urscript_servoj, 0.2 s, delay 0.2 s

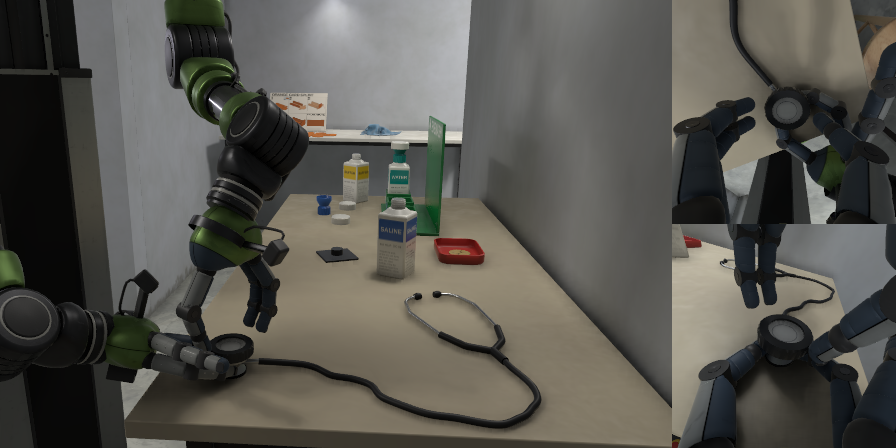R joints 5 -7 48 78 -71 -49, 394 -53 19, 75 61 -25, 66 -70 28, 61, tips 0 -20 145, 12 104 128, -12 12 142. L joints -32 3 77 38 -67 104, 395 -47 54, -2 3 -100, -13 -99 -3, 64, tips 0 42 146, 12 -39 146, -12 -40 146. Torso joints 811. Base. Camera 812 -499 344, -50 83 -25, 86 52 1
servoj([0.0894, -0.1150, 0.8391, 1.3646, -1.2403, -0.8592]) # right
rq_move(132) # right
set_thumb([0.000, -0.020, 0.145]) # right
set_index([0.012, 0.104, 0.128]) # right
set_middle([-0.012, 0.012, 0.142]) # right
servoj([-0.5608, 0.0473, 1.3375, 0.6625, -1.1719, 1.8137]) # left
rq_move(126) # left
set_thumb([0.000, 0.042, 0.146]) # left
set_index([0.012, -0.039, 0.146]) # left
set_middle([-0.012, -0.040, 0.146]) # left
set_torso([0.811])
set_base([0.000, 0.000, 0.0000])

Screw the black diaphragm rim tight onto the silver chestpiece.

servoj([0.0892, -0.1128, 0.8359, 1.3651, -1.2404, -0.8588]) # right
rq_move(162) # right
set_thumb([0.000, 0.000, 0.137]) # right
set_index([0.012, 0.103, 0.128]) # right
set_middle([-0.012, -0.009, 0.132]) # right
servoj([-0.6653, -0.0514, 1.4398, 0.2317, -0.7352, 2.7960]) # left
set_thumb([0.000, 0.041, 0.146]) # left
set_index([0.012, -0.040, 0.146]) # left
set_base([0.000, 0.000, -0.0001])
